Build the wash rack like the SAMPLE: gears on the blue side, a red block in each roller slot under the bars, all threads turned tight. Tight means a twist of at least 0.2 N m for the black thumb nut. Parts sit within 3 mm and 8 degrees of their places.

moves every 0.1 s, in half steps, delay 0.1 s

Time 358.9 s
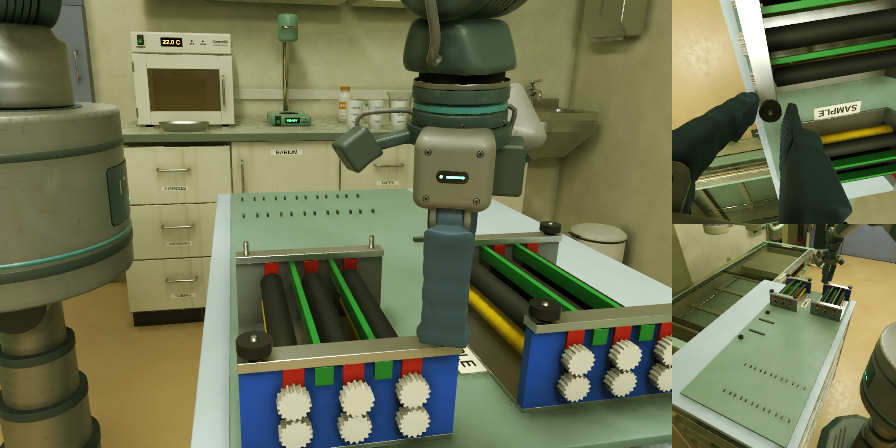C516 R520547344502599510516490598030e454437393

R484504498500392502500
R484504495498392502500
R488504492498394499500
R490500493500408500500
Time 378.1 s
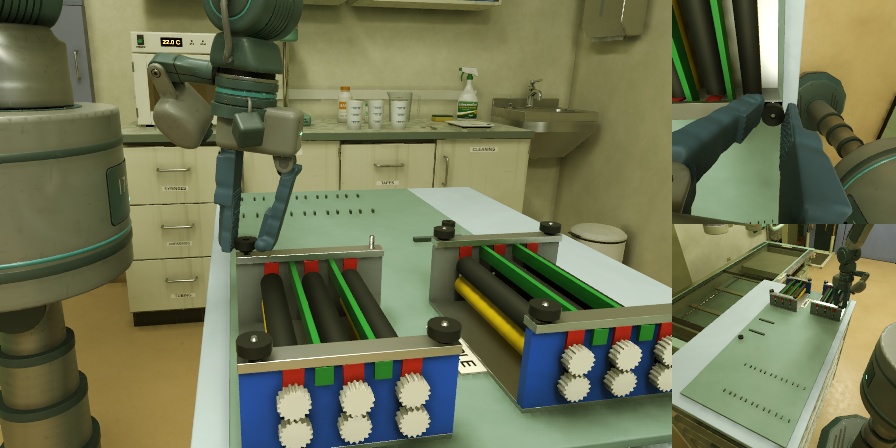C516 R471547389488599502403488519024e441399414

R507498512502614499500
R508498512500614500500
R511498508500614500500
R513498506501614498500
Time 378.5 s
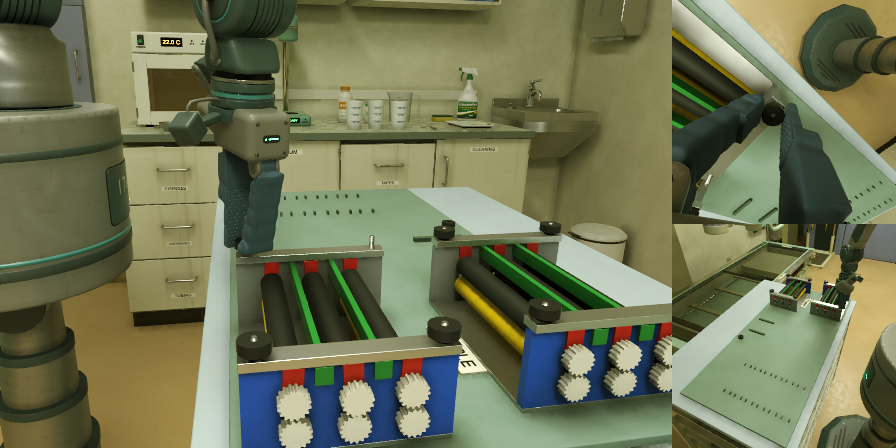C516 R473548391495599511460488591024e439399412

R514498503501614498500
R512498500500614498500
R512498497502614498500
R511498495501614498500
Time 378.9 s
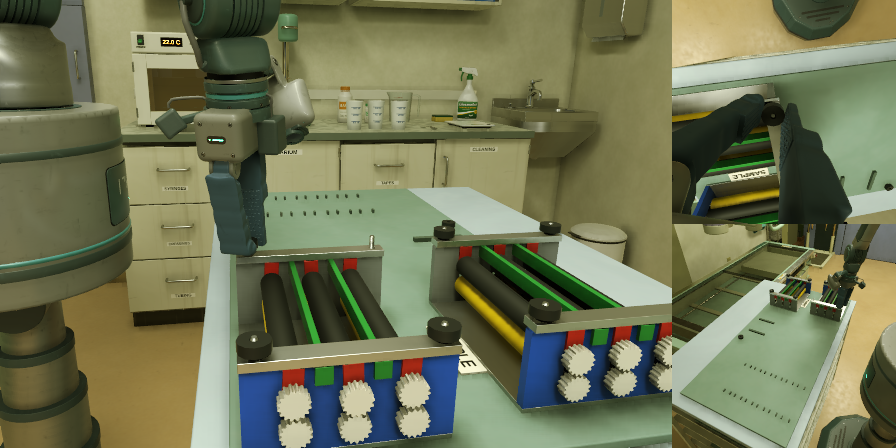C516 R476548391505599511542488590024e438398411

R510498492502614499500
R508498491502614499500
R504498488501610498500
R501498487501606498500
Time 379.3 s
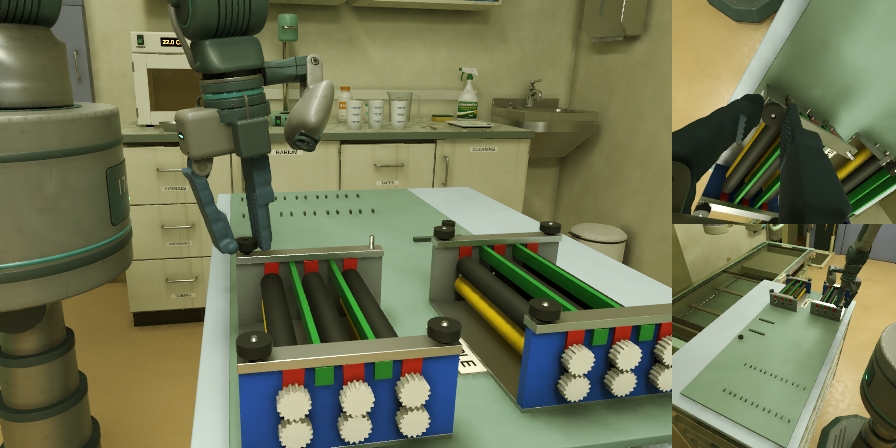C516 R477548390511599504592488538024e437397412

R498498489500598498500
R496498490500590498500
R495498491500586498500
R493498492499584498500
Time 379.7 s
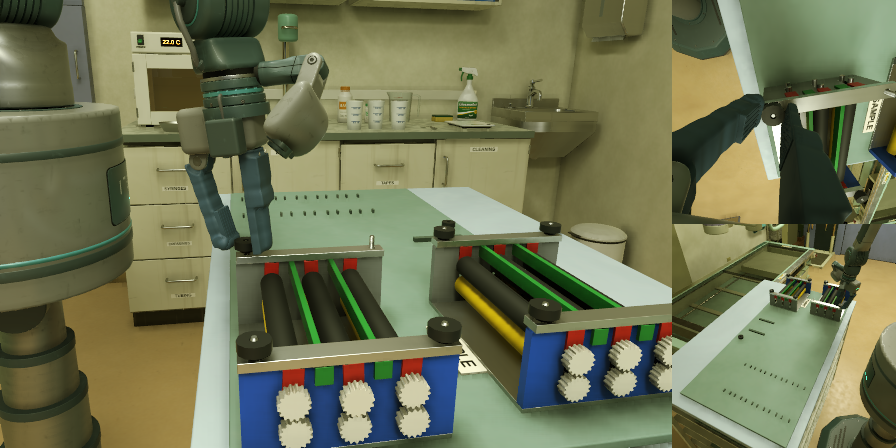C516 R477548387511599496594488469024e437397413

R492498493499582498500
R491498494500584497500
R489498494501586499500
R488498496500588500500
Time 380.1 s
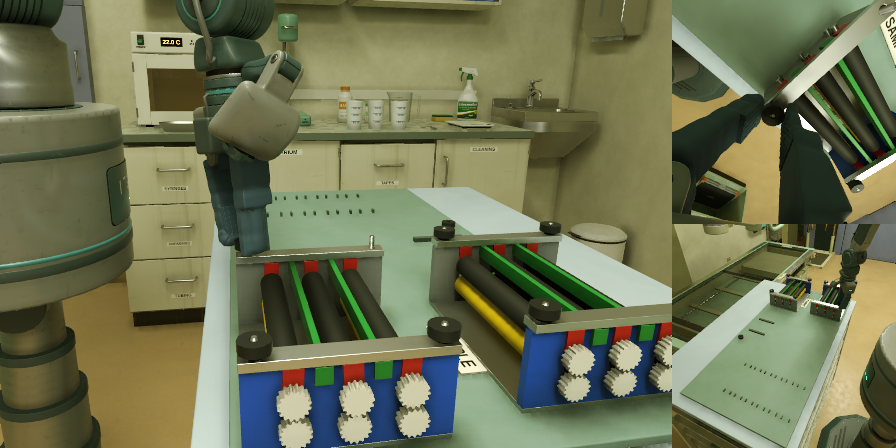C516 R476548386507599490552488416024e438397415

R488498498500584500500
R487498500500578500510
R490498500500554500506
R494498502500524500500
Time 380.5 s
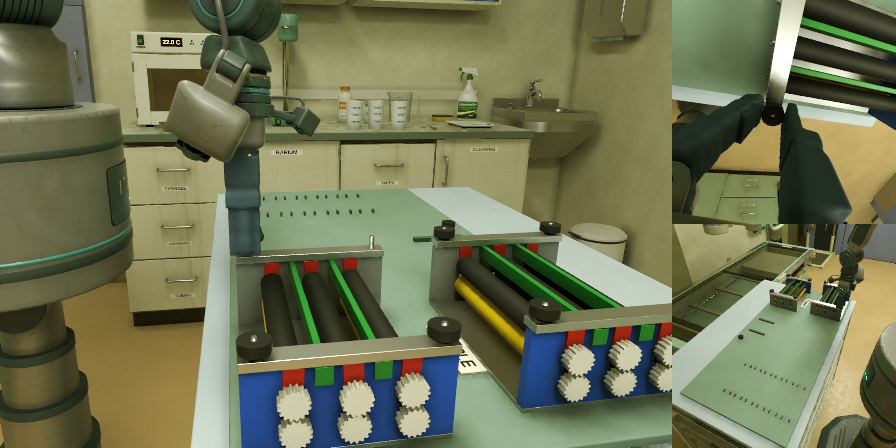C516 R474548385501599488505488401026e439397416

hold
hold
hold
hold
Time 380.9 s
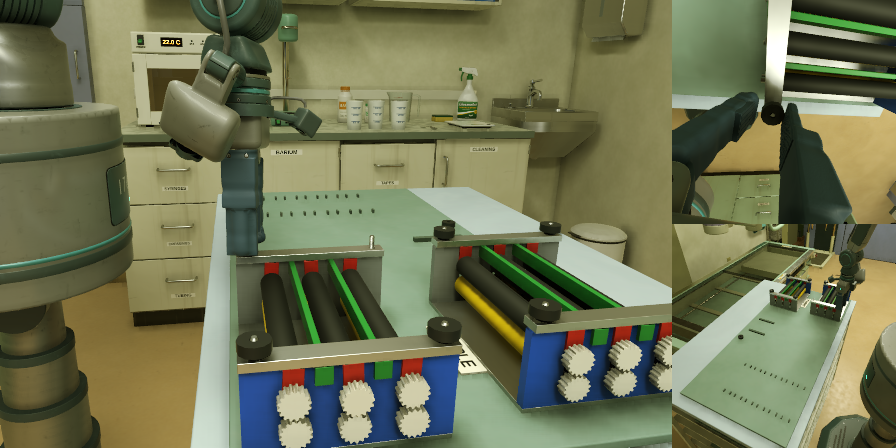C516 R474548385500599488499488401030e440397416

R500496502500494500500
R504496500502470500500
R508494499502440500500
R510492502502418500500
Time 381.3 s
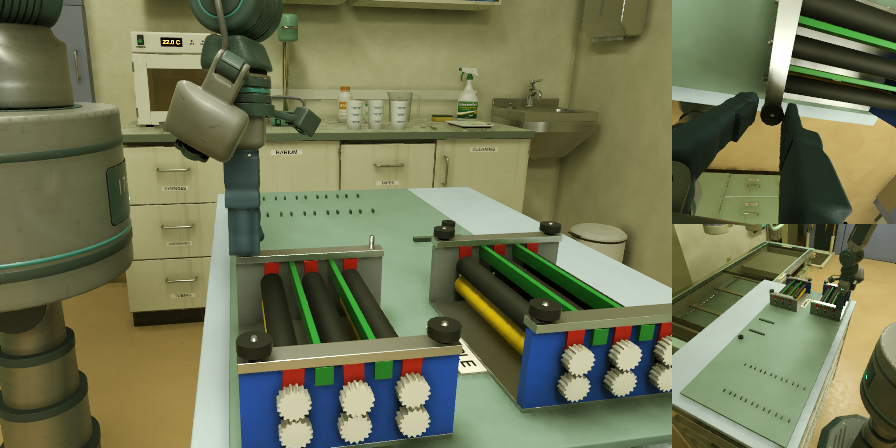C516 R475548385501599489514489402030e439397415

R509490505500408500500
R510492508500404500500
R509494509500406500500
R507496511500406500500
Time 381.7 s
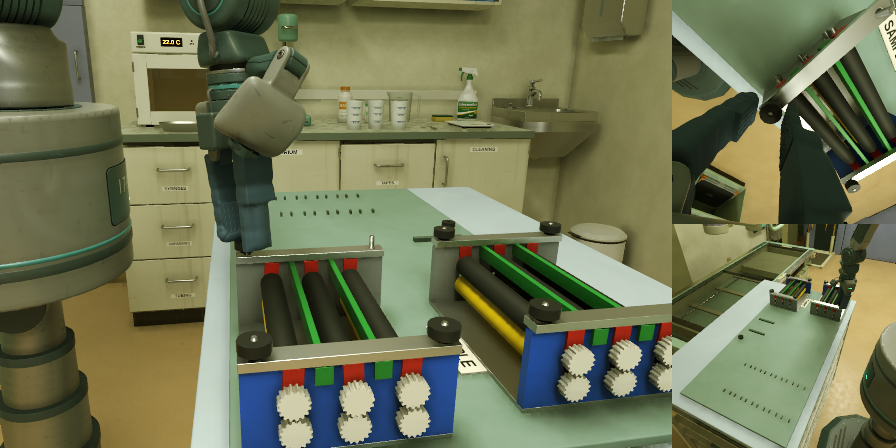C516 R478546386508599494578490438030e438396415

R504498513499404499500
R501498516499404498500
R498498516500398500500
R497496515500392500500
